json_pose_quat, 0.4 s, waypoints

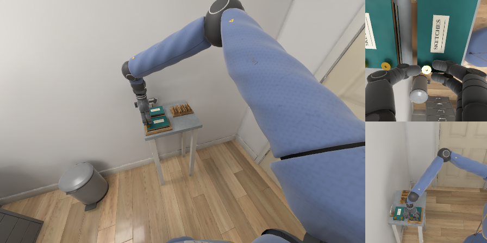R 811 143 47, 0 0 -100, -98 -18 0, 23, tips 0 -23 159, 15 22 160, -15 22 160. Base. Camera 142 -13 589, 75 -10 -65, -13 -99 0
{"arm": {"position": [0.811, 0.143, 0.047], "rotation": [0.000, 0.769, -0.640, 0.003], "gripper": 0.023, "thumb": [0.000, -0.023, 0.159], "index": [0.015, 0.022, 0.160], "middle": [-0.015, 0.022, 0.160]}, "base": [0.000, 0.000, 0.000]}

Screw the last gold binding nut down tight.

{"arm": {"position": [0.810, 0.144, 0.048], "rotation": [-0.001, 0.967, -0.256, 0.002], "index": [0.015, 0.023, 0.159], "middle": [-0.015, 0.022, 0.159]}}
